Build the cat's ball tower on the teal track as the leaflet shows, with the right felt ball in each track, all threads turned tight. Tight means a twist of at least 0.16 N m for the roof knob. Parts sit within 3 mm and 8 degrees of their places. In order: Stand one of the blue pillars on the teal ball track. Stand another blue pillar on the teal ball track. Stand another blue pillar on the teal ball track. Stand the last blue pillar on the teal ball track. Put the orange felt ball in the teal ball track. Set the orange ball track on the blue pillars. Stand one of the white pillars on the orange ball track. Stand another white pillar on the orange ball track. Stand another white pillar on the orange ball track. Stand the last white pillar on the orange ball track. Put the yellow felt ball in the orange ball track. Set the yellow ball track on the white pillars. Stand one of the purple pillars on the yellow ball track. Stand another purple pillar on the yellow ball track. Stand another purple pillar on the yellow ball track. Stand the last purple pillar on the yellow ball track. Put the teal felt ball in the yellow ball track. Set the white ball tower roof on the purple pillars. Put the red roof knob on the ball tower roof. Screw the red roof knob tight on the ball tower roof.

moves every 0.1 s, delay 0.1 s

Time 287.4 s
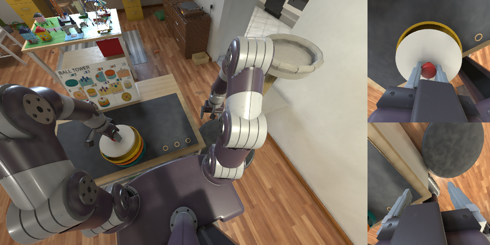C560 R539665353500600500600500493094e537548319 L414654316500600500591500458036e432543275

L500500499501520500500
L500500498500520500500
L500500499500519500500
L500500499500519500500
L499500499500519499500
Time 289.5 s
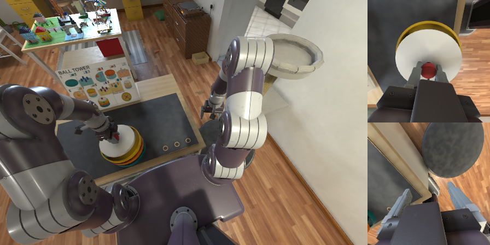C560 R539665353500600500600500493094e537548319 L414653316500600499514499401036e432543275

L499501499501506500500
hold
hold
L499500500501493501500
L499500500501486501500
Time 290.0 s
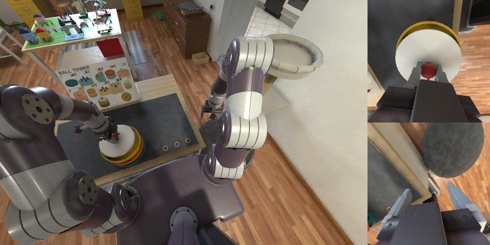C560 R539665353500600500600500493094e537548319 L414653316500600500508500400036e431543275

L500500499500489500500
L500499499500496500522
hold
hold
hold
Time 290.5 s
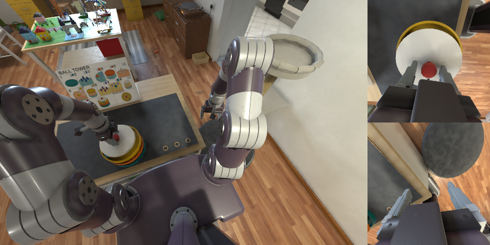C560 R539665353500600500600500493094e537548319 L414653316500600500521500402058e432543275

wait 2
L500491499
L500481498
L501474496
L502473494
L504477490
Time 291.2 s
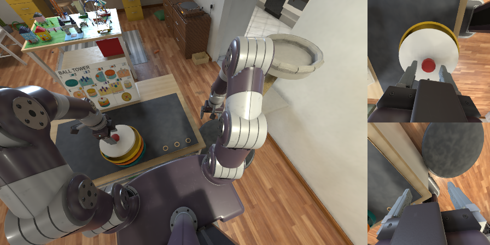C560 R539665353500600500600500493094e537548319 L414647315500600500521501402058e434540270

L506482486
L508488483
L508493481
L506497483
L505499487e503496492
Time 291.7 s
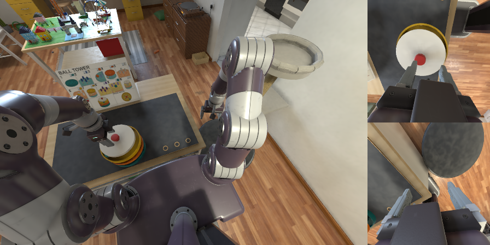C560 R539665353500600500600500493094e537548319 L417638308499600501521501402058e438536260

L503500493e501497497
Le500499500
hold
hold
hold
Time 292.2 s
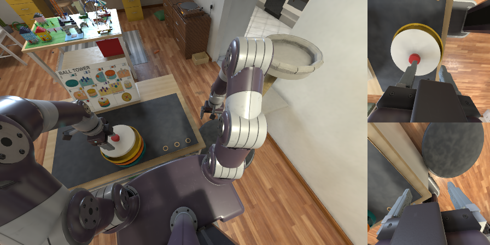C560 R539666353500600500600500493094e537548319 L418639305500600500521500402058e439536258

hold
hold
hold
hold
hold
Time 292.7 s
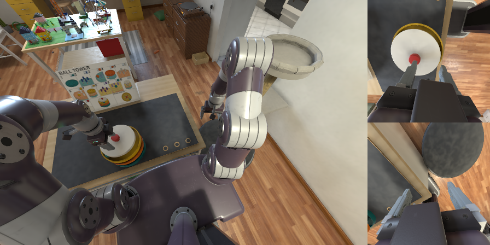C560 R539666353500600500600500493094e537548319 L418639305500600500521500402058e439536258

hold
hold
hold
hold
hold
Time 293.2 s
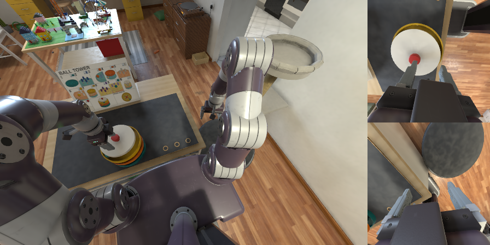C560 R539666353500600500600500493094e537548319 L418639305500600500521500402058e439536258

done
